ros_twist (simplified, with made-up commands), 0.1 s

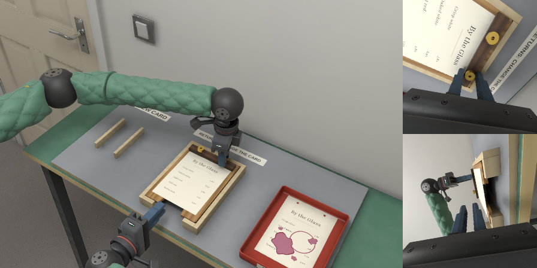R 657 -70 93, 94 34 -4, -4 -1 -100, 13. L 913 -17 77, 0 0 -100, 83 56 0, 27. Base. Camera 331 -679 1026, 43 57 -69, 80 -60 0

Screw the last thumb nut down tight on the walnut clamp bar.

right_twist: {linear: {x: 0.000, y: 0.000, z: 0.000}, angular: {x: 0.00, y: 0.00, z: 0.00}}
right_gripper: {position: 0.013}
left_twist: {linear: {x: 0.000, y: 0.000, z: 0.000}, angular: {x: 0.01, y: -0.01, z: 2.09}}
left_gripper: {position: 0.027}
cmd_vel: {linear: {x: 0.000, y: 0.000}, angular: {z: 0.00}}
